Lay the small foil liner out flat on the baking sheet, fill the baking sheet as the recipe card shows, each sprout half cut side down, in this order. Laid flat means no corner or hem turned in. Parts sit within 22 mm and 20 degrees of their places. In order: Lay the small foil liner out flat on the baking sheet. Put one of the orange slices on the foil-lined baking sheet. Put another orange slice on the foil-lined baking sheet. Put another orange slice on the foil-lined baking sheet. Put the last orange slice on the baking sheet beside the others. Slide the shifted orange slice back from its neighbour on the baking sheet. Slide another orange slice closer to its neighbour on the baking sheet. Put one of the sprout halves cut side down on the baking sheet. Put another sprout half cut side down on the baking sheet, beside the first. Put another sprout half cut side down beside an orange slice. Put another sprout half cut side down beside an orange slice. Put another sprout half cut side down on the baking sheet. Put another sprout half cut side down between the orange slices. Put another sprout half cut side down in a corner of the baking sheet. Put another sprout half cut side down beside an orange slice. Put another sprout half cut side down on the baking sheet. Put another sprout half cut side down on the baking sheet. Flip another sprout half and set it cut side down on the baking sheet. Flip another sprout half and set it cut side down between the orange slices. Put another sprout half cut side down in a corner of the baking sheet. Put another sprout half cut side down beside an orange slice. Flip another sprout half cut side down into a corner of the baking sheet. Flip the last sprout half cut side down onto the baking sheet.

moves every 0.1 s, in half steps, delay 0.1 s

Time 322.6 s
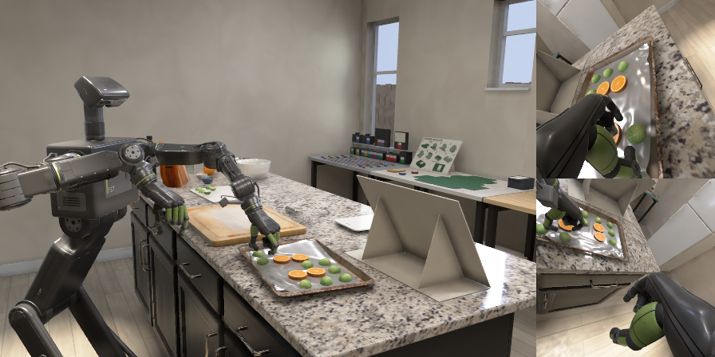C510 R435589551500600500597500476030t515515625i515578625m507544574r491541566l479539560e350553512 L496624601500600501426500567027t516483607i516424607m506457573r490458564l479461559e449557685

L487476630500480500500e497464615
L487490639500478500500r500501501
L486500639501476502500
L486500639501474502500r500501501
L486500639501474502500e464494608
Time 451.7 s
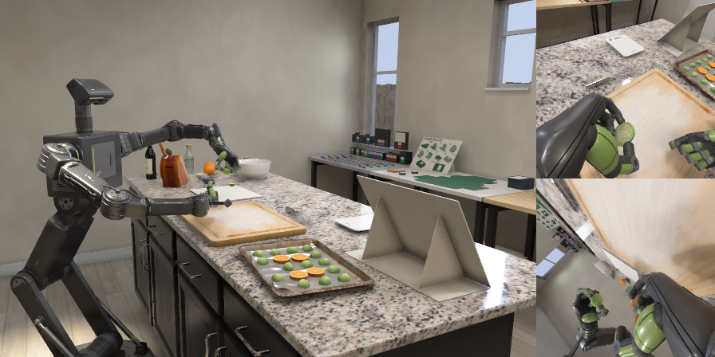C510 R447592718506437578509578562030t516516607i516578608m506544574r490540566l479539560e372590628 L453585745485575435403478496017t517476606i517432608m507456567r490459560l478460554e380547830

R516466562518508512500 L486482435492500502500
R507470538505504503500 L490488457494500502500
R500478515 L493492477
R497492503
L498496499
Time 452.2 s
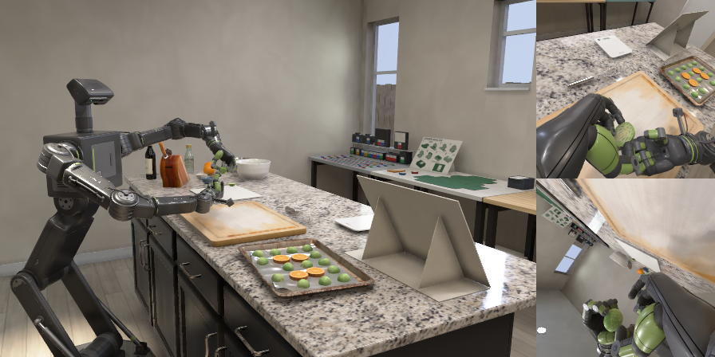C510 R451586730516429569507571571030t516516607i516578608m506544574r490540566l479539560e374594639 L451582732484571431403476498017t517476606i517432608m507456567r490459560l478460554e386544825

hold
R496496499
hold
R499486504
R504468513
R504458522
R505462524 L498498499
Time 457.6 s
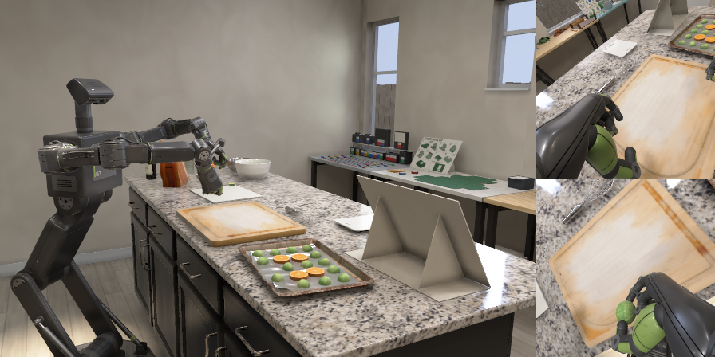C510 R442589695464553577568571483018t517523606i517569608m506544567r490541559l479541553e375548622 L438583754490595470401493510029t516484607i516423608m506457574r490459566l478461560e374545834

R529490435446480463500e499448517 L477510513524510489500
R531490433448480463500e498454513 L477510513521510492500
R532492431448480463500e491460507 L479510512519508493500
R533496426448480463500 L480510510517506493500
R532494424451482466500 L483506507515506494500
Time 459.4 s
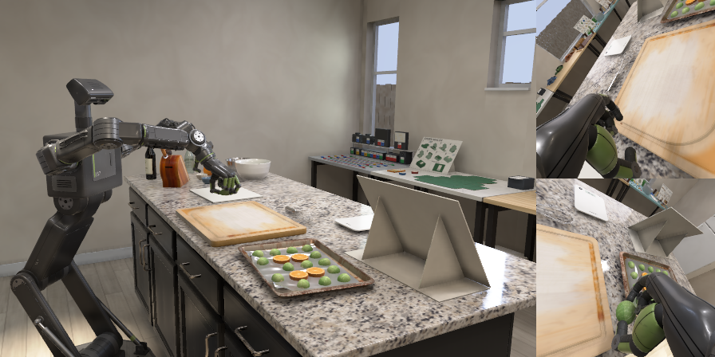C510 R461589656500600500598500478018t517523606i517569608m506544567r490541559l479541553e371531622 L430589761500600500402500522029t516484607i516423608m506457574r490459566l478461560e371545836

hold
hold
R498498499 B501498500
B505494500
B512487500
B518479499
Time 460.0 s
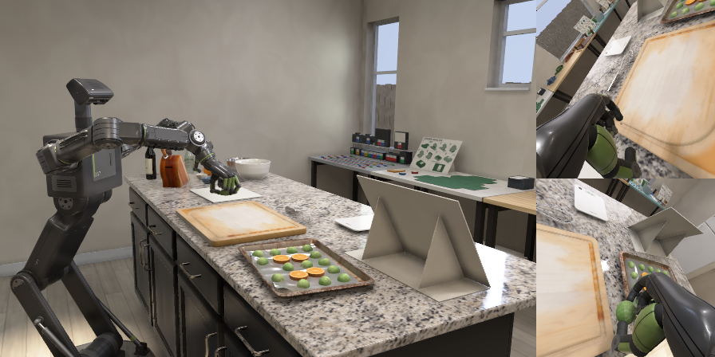C510 R462589656500600500598500478018t517523606i517569608m506544567r490541559l479541553e372531621 L430589761501600499402501522029t516484607i516423608m506457574r490459566l478461560e372545835

B524472499
B529466499
B534461499
B537457499
B540453499
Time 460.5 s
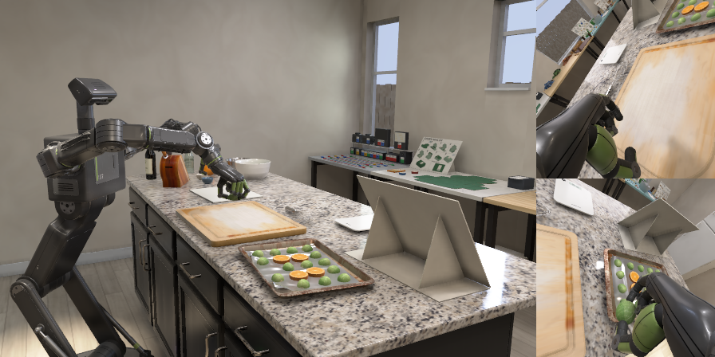C510 R472589636500600500597500478018t517523606i517569608m506544567r490541559l479541553e381532602 L440589741500600500403500522029t516484607i516423608m506457574r490459566l478461560e382544816

B542451498
B545448498
B546447498
B545447499
B544449498
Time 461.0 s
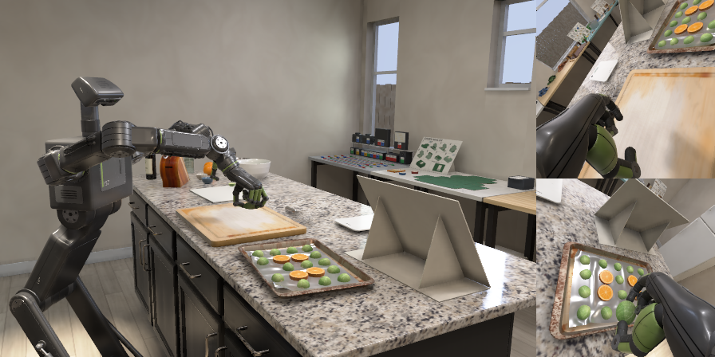C510 R488589604500600500597500477018t517523606i517569608m506544567r490541559l479541553e397531571 L457589709500600500403501523029t516484607i516423608m506457574r490459566l478461560e399545784

B542451498
B540454499
B536459499
B532463499
B527468499
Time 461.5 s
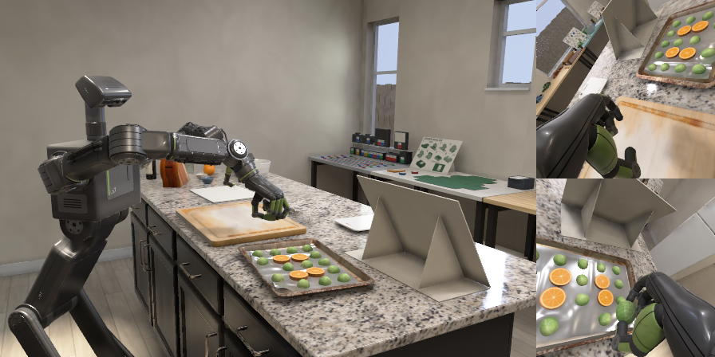C510 R503589572500600500597500477018t517523606i517569608m506544567r490541559l479541553e412531540 L473589678500600500403500523029t516484607i516423608m506457574r490459566l478461560e415545754

B522475499
B516481499
B510488500
hold
hold
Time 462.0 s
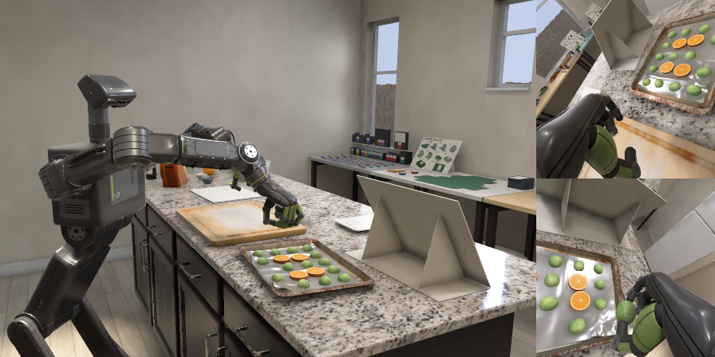C510 R511589557500600500597500476018t517523606i517569608m506544567r490541559l478541553e420531525 L481589662500600500403500524029t516484607i516423608m506457574r490459566l478461560e423545739

hold
R499512498500508500500 B500500500
R503532489500518500500
R504542484500526500500
R502544487500534500500
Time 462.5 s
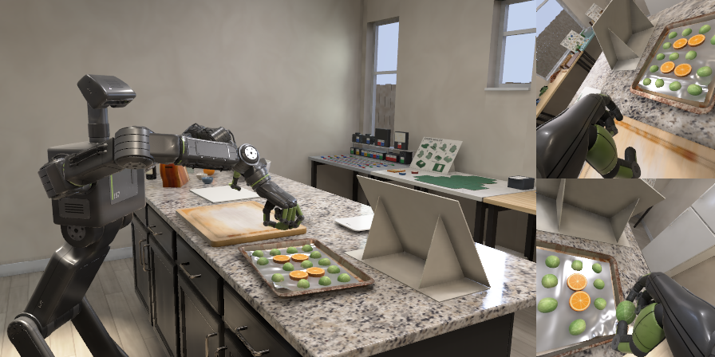C510 R511592557500600500595500470018t517523606i517569608m506544567r490541559l479541553e421532526 L481589663501600500403501524029t516484607i516423608m506457574r490459566l478461560e423545739

R502544491500538500500
R502546491498536499500
R501552487498530499500
R502558485500522500500
R502554485500512500500
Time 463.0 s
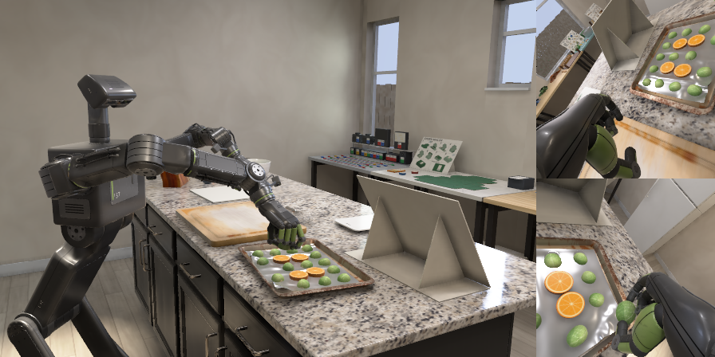C510 R513607554500600500580500441018t517523606i517569608m506544567r490541559l479541553e427539533 L481589663500600500403501524029t516484607i516423608m506457574r490459566l478461560e423545739

R501540489500504500500
R498518494
hold
hold
R498498499
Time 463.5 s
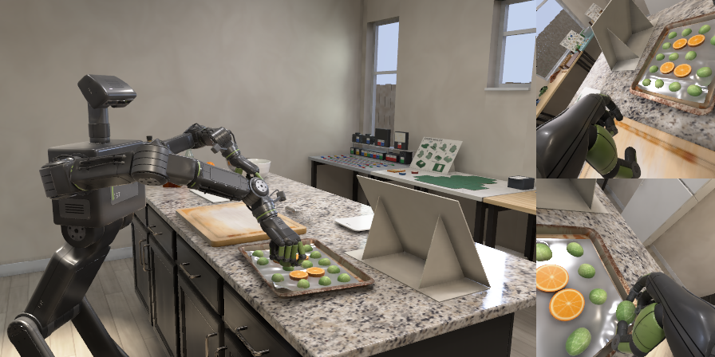C510 R513615552500600500578500438018t517523606i517569608m506544567r490541559l479541553e428543533 L481589663500600500403500524029t516484607i516423608m506457574r490459566l478461560e423545739

R499502496
R502516491
R502532487
R501550489
R500558494e507548502
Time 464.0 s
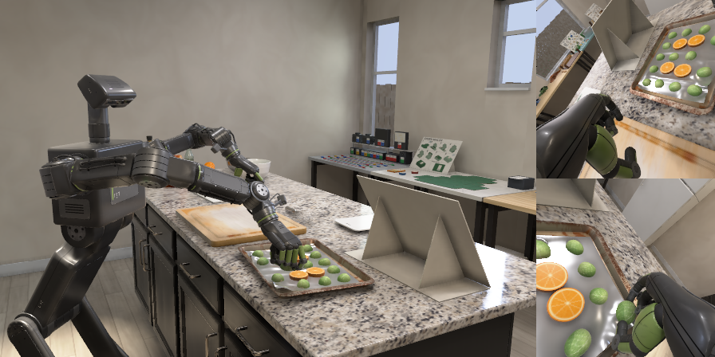C510 R514620550500600500578500438018t517523606i517569608m506544567r490541559l479541553e429547534 L481589663500600500403500524029t516484607i516423608m506457574r490459566l478461560e424545739

R499550496e504546501
R497534497t500501500i500496499
R496516499t500501500i500499500
Rt500499500i500501500
Rt499496500i500503500
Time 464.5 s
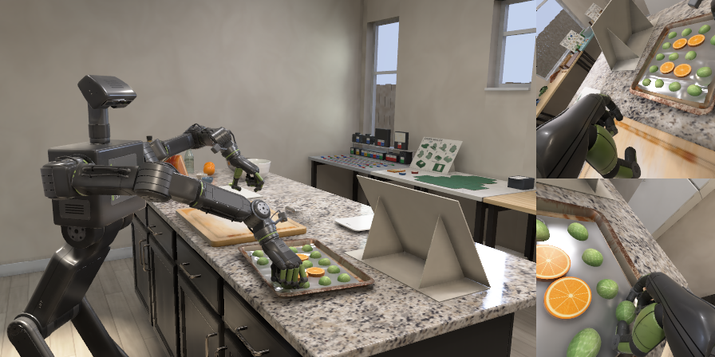C510 R515630550500600500578500438019t517523607i517569608m506544567r490541559l479541553e430554534 L481589663500600500403500524029t516484607i516423608m506457574r490459566l478461560e423545739

Rt499494500i500505499
hold
Rt500499500i500504500m500500503r500500502l500500502
Ri499502500m500500505r500498503
R498494499m500500506r500498504l501498503
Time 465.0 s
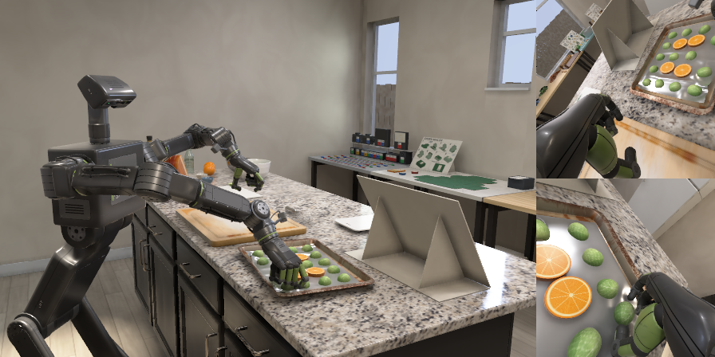C510 R514630550500600500578500438027t516518607i517575608m506544568r490541560l478541554e430554534 L481589663500600500403500524029t516484607i516423608m506457574r490459566l478461560e423545739

R498474499r500498503l501498503
R495450497t500498500i500503500m500500503r500500502l500498503
R486424494r500500502l500500502
R470410490500498500500i500502500l500500502
R447412482500492500500r500501502
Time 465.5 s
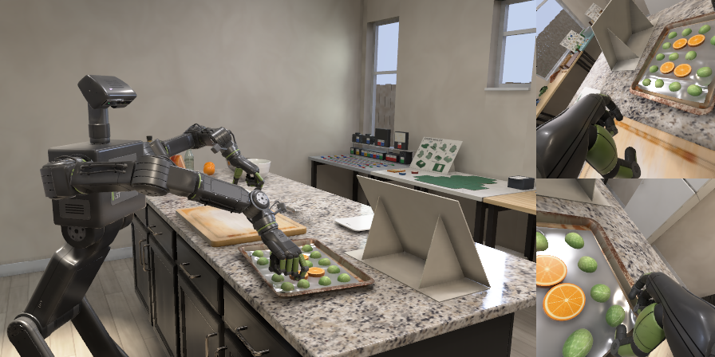C510 R514620549500600500578500438029t517517607i516577608m506544574r490539564l479539558e428548531 L481589663500600500403500524029t516484607i516423608m506457574r490459566l478461560e423545739

R426428475500486500500
R412446469502482499500
R405460467502482501500
R401466466501480502500
R401466466501478502500
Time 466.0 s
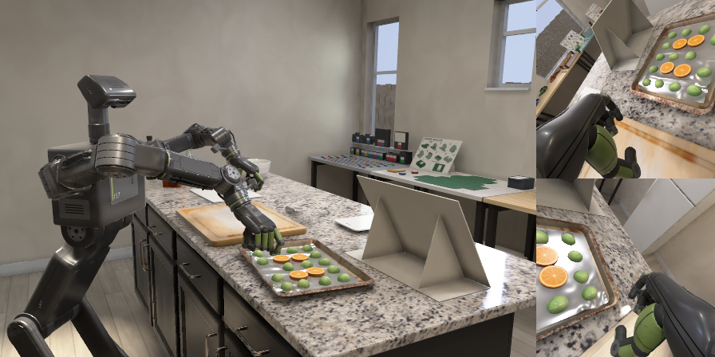C510 R494603543501600500585499448029t516516607i516578608m506544574r490540566l479539559e411534513 L481589663500600500403501524029t516484607i516423608m506457574r490459566l478461560e423545739

R401468466501478502500e403486436
R401468466501480502500
R401468468501480502500
R401468468501480502500
R406470469501482502500
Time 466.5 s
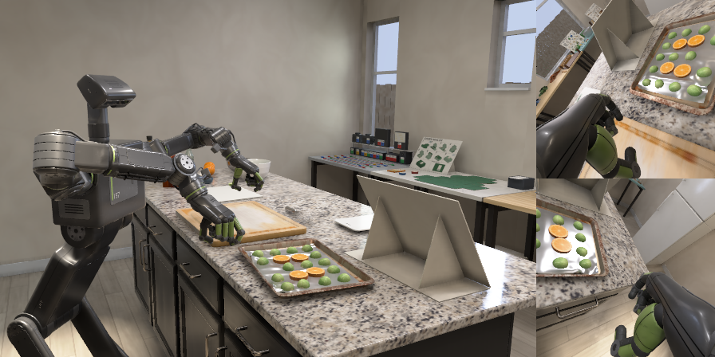C510 R468594534501600500594499465029t516516607i516578608m506544574r490540566l479539559e384532495 L481589663500600500403500524029t516484607i516423608m506457574r490459566l478461560e424545739

R415472472501486502500
R438478480501490502500
R459486487
R479492493499498502500
hold
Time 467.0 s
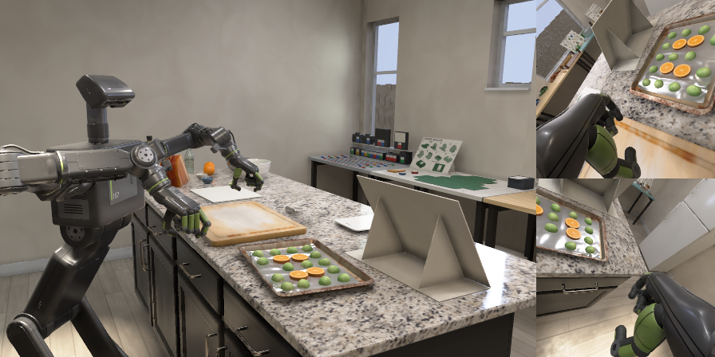C510 R449588527501600500597499476029t516516607i516578608m506544574r490540566l479539559e362540488 L481589662501600500403501524029t516484607i516423608m506457574r490459566l478461560e424545738

R498498501
hold
hold
B497503500
B492510500
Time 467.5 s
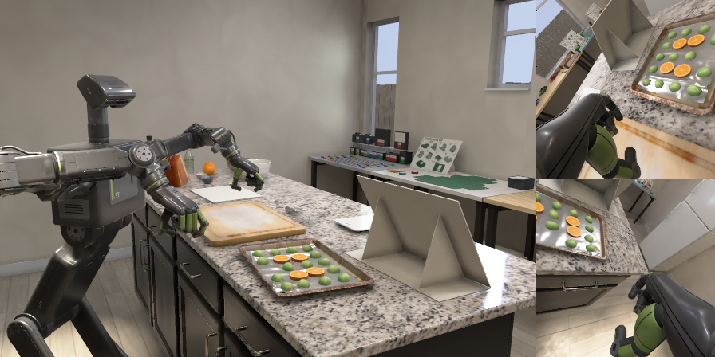C510 R448588527500600500597500476029t516516607i516578608m506544574r490540566l479539559e362541488 L481589662500600500403500524029t516484607i516423608m506457574r490459566l478461560e424545738

B485518500
B479525500
B474531500
B469537500
B465542500
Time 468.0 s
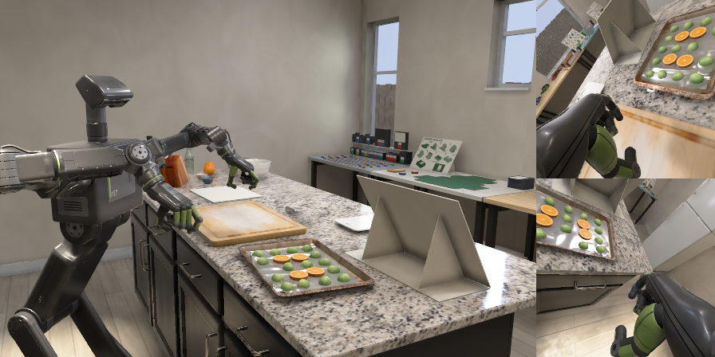C510 R442588539500600500597500476029t516516607i516578608m506544574r490540566l479539559e355541500 L475589675500600500403500524029t516484607i516423608m506457574r490459566l478461560e417545751

B462546499
B459549499
B457552500
B456553500
B456553500
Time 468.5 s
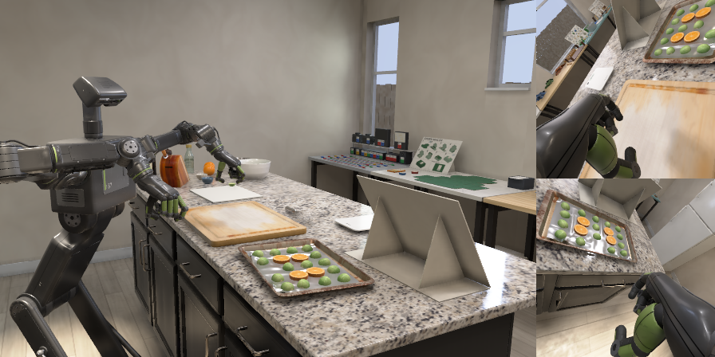C510 R428588568500600500597500476029t516516607i516578608m506544574r490540566l479539559e341541530 L460589704500600500403500524029t516484607i516423608m506457574r490459566l478461560e403545780

B457552499
B458551499
B460547500
B463543500
B468539500
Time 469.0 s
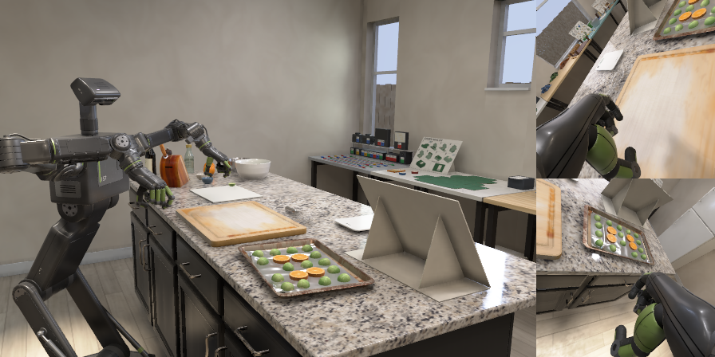C510 R410587605500600500597500476029t516516607i516578608m506544574r490540566l479539559e322541568 L443589740500600500403501524029t516484607i516423608m506457574r490459566l478461560e385545818

B472534500
B477528500
B483520499
B489513500
B495506500
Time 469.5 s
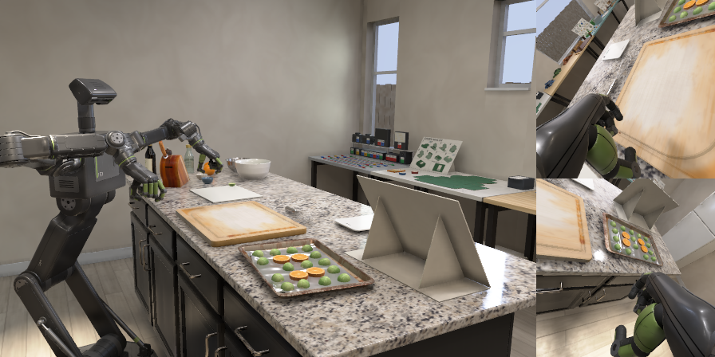C510 R401587622500600499597500476029t516516607i516578608m506544574r490540566l479539559e315541582 L434589757501600499403501524029t516484607i516423608m506457574r490459566l478461560e378545832

hold
hold
hold
hold
hold
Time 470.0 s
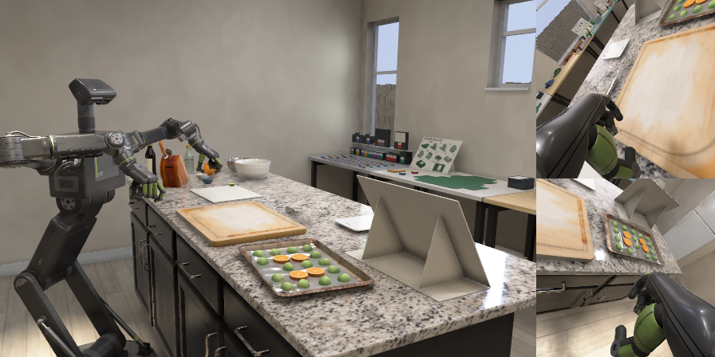C510 R401588622500600500597500476029t516516607i516578608m506544574r490540566l479539559e314541584 L434589758500600500403500524029t516484607i516423608m506457574r490459566l478461560e377545834

hold
hold
hold
L500504523500494500500
L504510551500488500500
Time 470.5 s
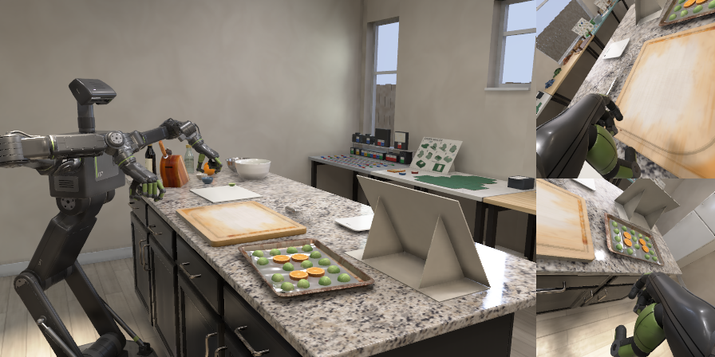C510 R401588623500600500597500476029t516516607i516578608m506544574r490540566l479539559e314541584 L434589758500600500403501524029t516484607i516423608m506457574r490459566l478461560e377545834

L507516583500480500500
L509520606500472500500
L509522614500468500500
L510520609500466500500
L511520603500464500500
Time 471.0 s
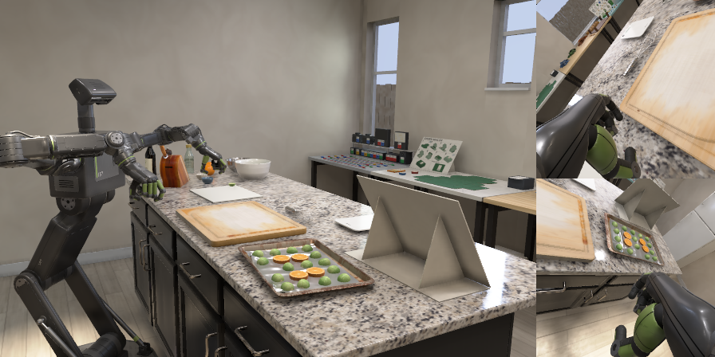C510 R401588623500600500597500476029t516516607i516578608m506544574r490540566l479539559e314541584 L436594781500600500400500504029t516484607i516423608m506457574r490459566l478461560e364554842

L509520597500462500500
L508518593502464499500
L508518593502464499500
L509518591500464500500
L509518589500462500500e482516501
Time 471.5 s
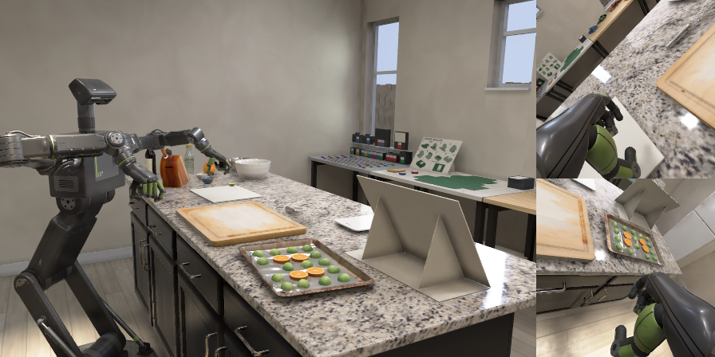C510 R401588623500600500597500476029t516516607i516578608m506544574r490540566l479539559e314541584 L439600807500600500405500470029t516484607i516423608m506457574r490459566l478461560e353560845

L508516585500464500500
L508514585502464499500
L508516585502464499500
L508516587500464500500
L509516589500464500500
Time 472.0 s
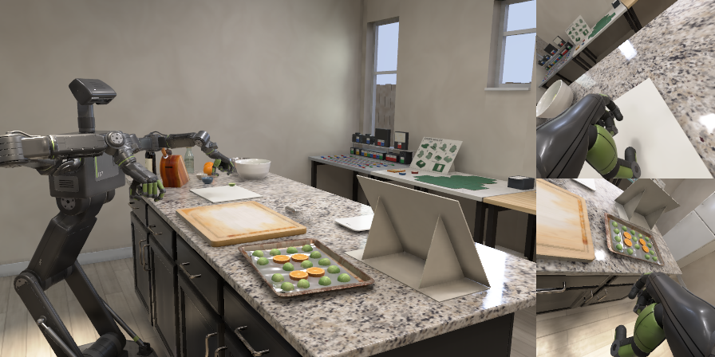C510 R401588623500600500597500476029t516516607i516578608m506544574r490540566l479539559e314541584 L442605834500600500422500437029t516484607i516423608m506457574r490459566l478461560e350562846

L508518587502464499500
L509518589502464499500
L510518593500464500500
L510518599500464500500
L511520603502464499500
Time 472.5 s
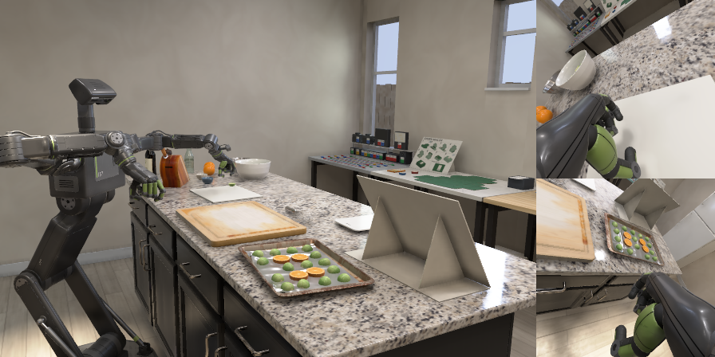C510 R401588623500600500597500476029t516516607i516578608m506544574r490540566l479539559e314541584 L444610857500600499445499416029t516484607i516423608m506457574r490459566l478461560e353561845

L513522611502464499500
L512524615500468500500
L511522603500476500500
L510520587501484498500
L506518559503492497500
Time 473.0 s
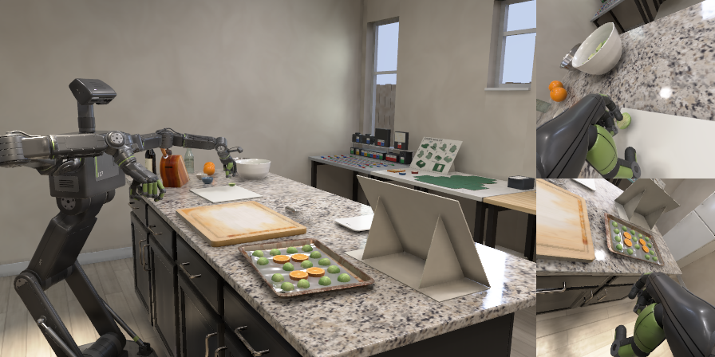C510 R401588623500600500597500476029t516516607i516578608m506544574r490540566l479539559e314541584 L447617887499600499472499404029t516484607i516423608m506457574r490459566l478461560e367557841

L502516535
L500508515502500499500
hold
hold
hold
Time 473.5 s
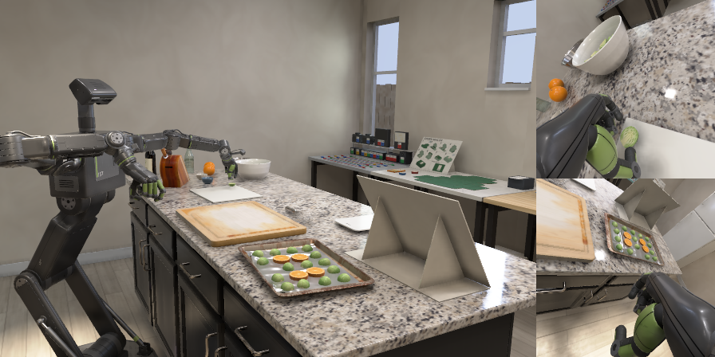C510 R401588623500600500597500476029t516516607i516578608m506544574r490540566l479539559e314541584 L448621896500600500476500403029t516484607i516423608m506456574r490459566l478461560e375558837

L491518507
L485536515
L486542510
L494534502
L498518499
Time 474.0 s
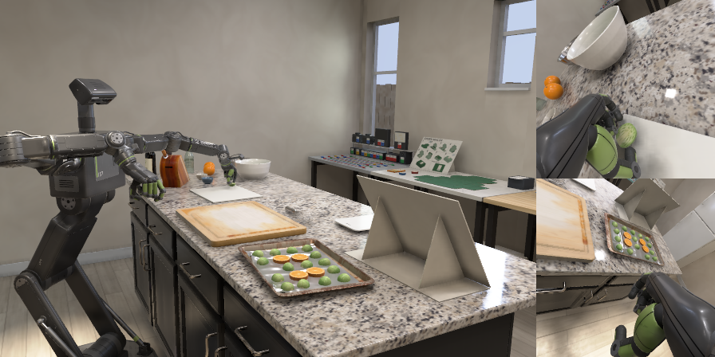C510 R401588623500600500597500476029t516516607i516578608m506544574r490540566l479539559e314541584 L446629898500600500476500403029t516484607i516423608m506456574r490459566l478461560e375560837

hold
hold
Lt500495500i500506500
Lt501488500i501512500
Li501512500
Lt501490500i501512500
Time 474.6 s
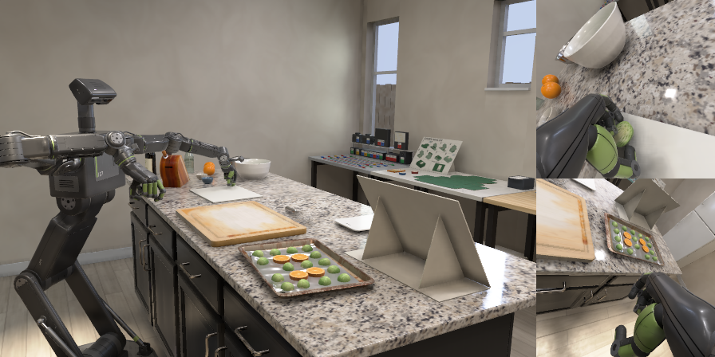C510 R401588623500600500597500476029t516516607i516578608m506544574r490540566l479539559e314541584 L446630898500600500476500403023t516480607i517428608m506456574r490459566l478461560e376561836

Lt500501500i500501499
Lt500503498i501503497m501500498r500500498l501499498
Lm501500497r500500497
Lt500497498i501505498l501500497
Li500504500m500500497r500500497l500500498
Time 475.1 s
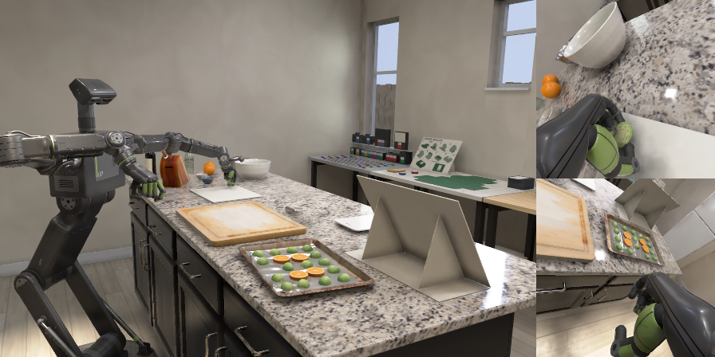C510 R401588623500600500597500476029t516516607i516578608m506544574r490540566l479539559e314541584 L446630898500600500476500403019t517479606i517433607m506456573r490459565l479461558e376561836

Lm500500497r500500497l500500498
Lt500498500m500500497l500500498
R498498501 L498492499m500500497r500500497l500499498
R505498511505502503500 L498472499r500499498
R514500527510506507500 L496448495
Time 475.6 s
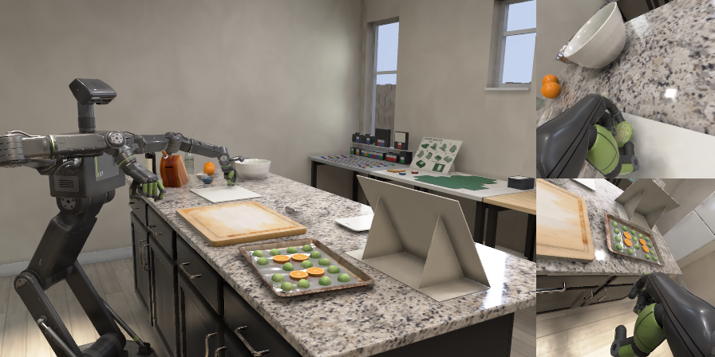C510 R401588623500600500597500476029t516516607i516578608m506544574r490540566l479539559e314541584 L447630898500600500476500403017t517476607i517433608m507456568r490460561l479460555e376561836

R527500544520512513500 L497422476496504499500
R538500560528514517500 L500410450491510496500
R542500567536518523500 L499424417486514496500
R543502569541520526500e577474530 L498446392484518494500
R542502567543522525500 L501462379481520493500
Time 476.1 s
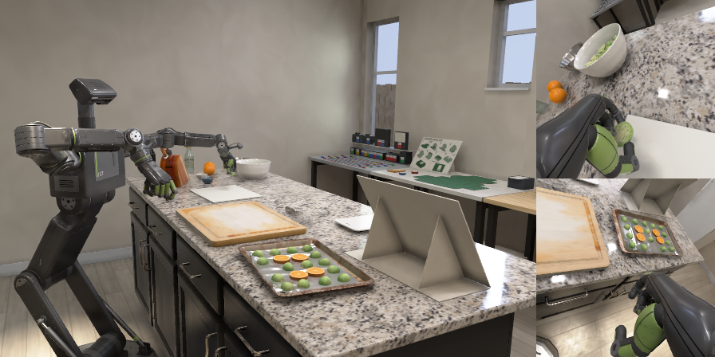C510 R409588637487597521593520468029t516516607i516578608m506544574r490540566l479539559e330533589 L447612888502600494470495405017t517476607i517433608m507456567r490459560l478460554e365557841

R539502564541522526500 L502470375479522493500
R536502560541522526500 L502476375477524494500
R535504559543522525500 L501476373477526492500
R535504557543522525500 L500476375474526491500e487510504
R532504555541520526500e550528521 L500476377473526491500e494508502
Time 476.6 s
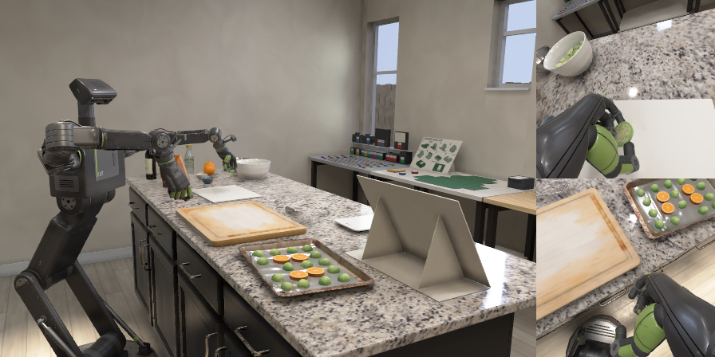C510 R421588659472572563574558466029t516516607i516578608m506544574r490540566l479539559e351535597 L449604851507596474449481416017t517476607i517433608m507456567r490459560l478460554e355559845

R530504556541520526500e546528522 L502476375473528491500e499502498
R532504555543522525500e543532519 L504474374473530491500e504498499
R530508556541522526500 L502480375473528491500
R531506558541522526500 L505474372472528489500
R529506558541522526500 L503478372473530491500
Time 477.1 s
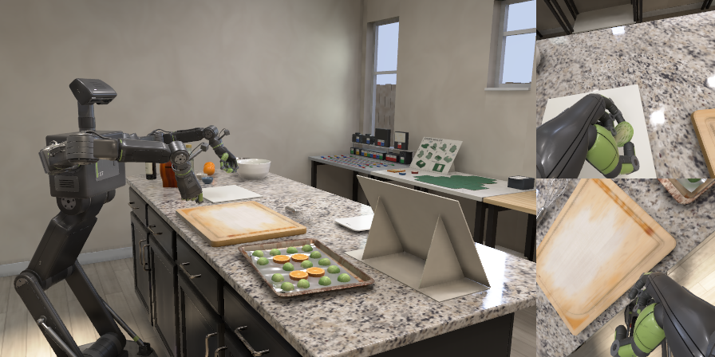C510 R429589674472539588552583479029t516516607i516578608m506544574r490540566l479539559e360542602 L450598821506588452430469436017t517476607i517433608m507456567r490459560l478460554e355560845

R529506558543522525500 L504476374473530491500
R530506560543522525500 L504476374473528491500
R530506560541522526500 L504476374474526491500
R529506565541522528500 L503478372474526491500
R530506570541522528500e529554535 L503478372474526491500
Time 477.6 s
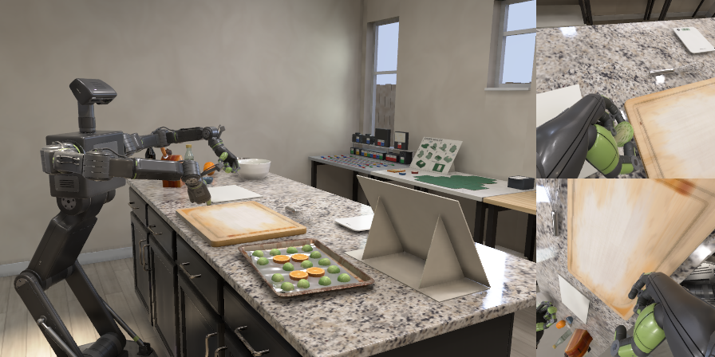C510 R438589691487497599528596506029t516516607i516578608m506544574r490540566l479539559e368557608 L452592787498574432414464464017t517476607i517433608m507456567r490459560l478460554e362556843

R534504576541522526500e529556542 L503478372474526491500e551476475
R535502578541522526500e528560546 L504478374477524492500e558472471
R533496580538520524500e525556551 L506476376479520491500e559474467
R529490579535518521500e524550554 L504478374479518493500
R523484566525514514500 L502480389484516494500
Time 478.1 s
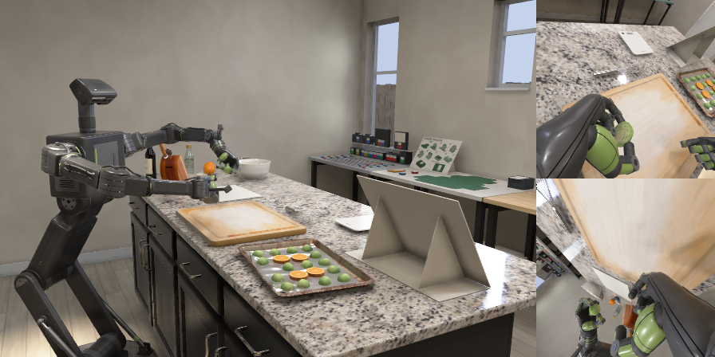C510 R449589712511460591507592539029t516516607i516578608m506544574r490540566l479539559e376572620 L454586753486559420406467492017t517476607i517433608m507456567r490459560l478460554e376550836

R515480554515508508500 L502482406486514496500
R509478539 L501486429491508496500
R503484524501502502500 L499490452493504498500
R499488511 L497494474
hold
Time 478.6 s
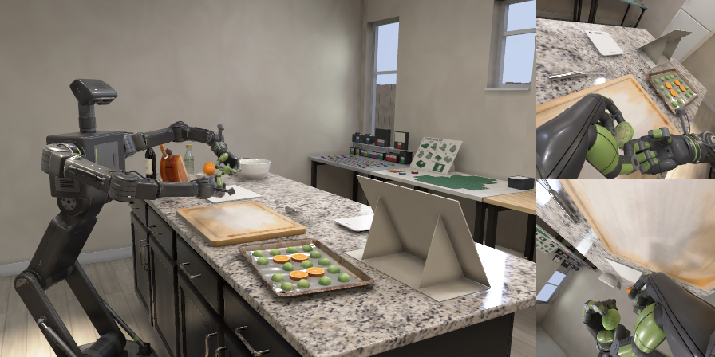C510 R454585725521450584503586550029t516516607i516578608m506544574r490540566l479539559e380576629 L455582731479550416405470506017t517476607i517433608m507456567r490459560l478460554e387547827

hold
hold
R502488506
R506478515
R510472526
